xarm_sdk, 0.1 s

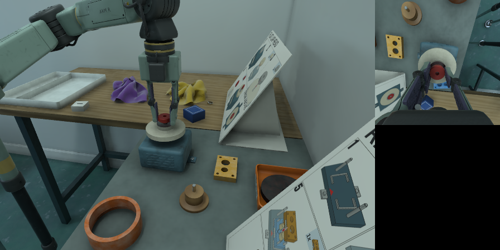R 553 231 932, 0 0 -100, -99 -11 0, 31. Base. Camera 709 -243 1185, -18 85 -50, 98 20 -1
arm.set_servo_cartesian([553.2, 231.0, 931.7, 179.9, -0.2, -83.9])
arm.set_gripper_position(223)
base.move(0.0, 0.0, 0.0)

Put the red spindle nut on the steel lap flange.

arm.set_servo_cartesian([553.8, 231.8, 930.7, 180.0, 0.0, -111.1])
arm.set_gripper_position(164)
